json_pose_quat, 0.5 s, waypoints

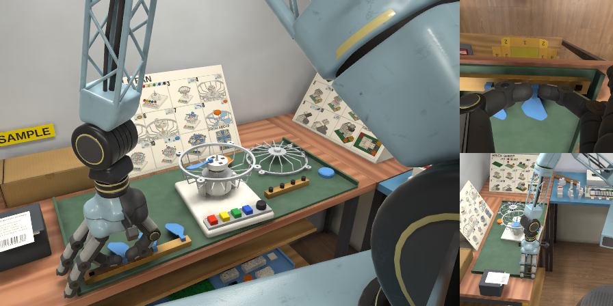R 539 260 25, 1 2 -100, -20 98 1, 6, tips 0 -17 157, 30 108 169, 0 12 160, -30 113 166. Camera -49 235 566, 84 -29 -46, -32 -95 1
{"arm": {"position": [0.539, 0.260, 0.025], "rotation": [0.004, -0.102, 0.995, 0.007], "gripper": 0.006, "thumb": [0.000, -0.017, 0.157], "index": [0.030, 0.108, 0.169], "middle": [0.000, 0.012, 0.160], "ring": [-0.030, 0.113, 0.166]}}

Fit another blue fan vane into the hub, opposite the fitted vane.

{"arm": {"position": [0.541, 0.257, 0.071], "rotation": [0.005, -0.059, 0.998, 0.007], "gripper": 0.000, "thumb": [0.000, -0.014, 0.156], "index": [0.030, 0.100, 0.173], "middle": [0.000, 0.008, 0.158], "ring": [-0.030, 0.100, 0.173]}}
